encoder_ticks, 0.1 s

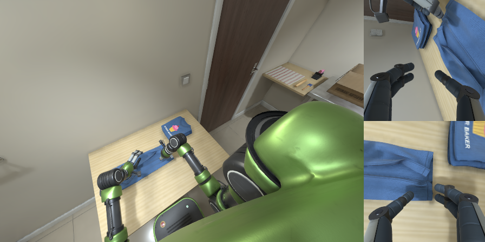R joints -6 -10 116 34 -92 83, 451 -129 943, 33 -5 -94, 19 -97 12, 41, tips 0 -30 145, 12 29 147, -12 28 147. L joints -11 -12 119 12 -84 -38, 495 38 1009, 62 -67 -41, -22 36 -91, 41, tips 0 30 145, 12 -28 147, -12 -29 147. Torso joints 737. Base. Camera 98 -38 1737, 54 -32 -78, -50 -86 0
1974,1934,3371,2440,1000,2995,41,0,-30,145,12,29,147,-12,28,147,1919,1909,3398,2189,1096,1620,41,0,30,145,12,-28,147,-12,-29,147,737,0,0,2048

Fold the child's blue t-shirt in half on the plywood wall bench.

1979,1946,3355,2450,998,3048,41,0,-29,145,12,28,147,-12,28,147,1891,1920,3390,2201,1087,1779,40,0,30,146,12,-29,147,-12,-29,147,737,0,0,2048
